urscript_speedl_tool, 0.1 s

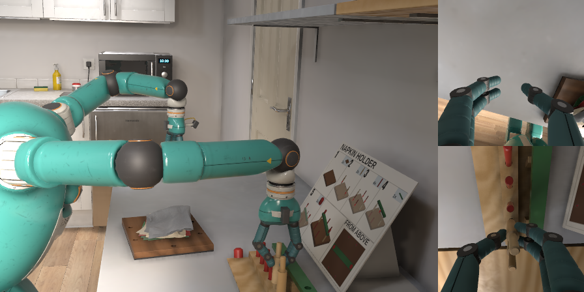R 139 473 992, 0 100 -1, 98 0 17, 8, tips 0 -14 144, 12 14 146, -12 10 145. L -137 415 1629, -1 100 0, 44 0 -90, 34, tips 0 26 146, 12 -25 147, -12 -25 146. Base. Camera 559, 1 22 98, 100 -3 0

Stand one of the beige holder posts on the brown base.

speedl(in_tool([-0.002, 0.004, -0.047, 0.00, 0.00, 0.00]), a=5) # right
rq_move(255) # right
set_thumb([0.000, 0.000, 0.000]) # right
set_index([0.000, -0.010, 0.001]) # right
set_middle([0.000, 0.000, 0.000]) # right
speedl(in_tool([0.000, 0.000, 0.000, 0.00, 0.00, 0.00]), a=5) # left
rq_move(186) # left
set_thumb([0.000, 0.000, 0.000]) # left
set_index([0.000, 0.000, 0.000]) # left
set_middle([0.000, 0.000, 0.000]) # left
set_base([0.000, 0.000, 0.00])
